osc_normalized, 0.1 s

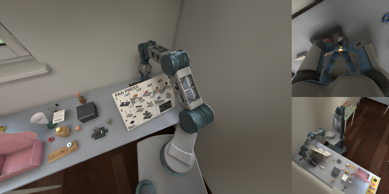R 651 101 928, 0 1 -100, -79 -62 0, 18, tips 0 -18 158, 19 0 157, 0 19 158, -18 0 157. Base. Head -6 54. Camera 13 156 1555, 58 -6 -81, -10 -100 0

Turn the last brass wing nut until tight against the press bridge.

[0.001, 0.000, 0.022, 0.001, -0.001, 0.084, 0.80, 0.000, 0.000, 0.000, 0.000, 0.000, 0.000, 0.000, 0.000, 0.000, 0.000, 0.000, 0.000, 0.000, 0.000, 0.000, 0.000, 0.000]
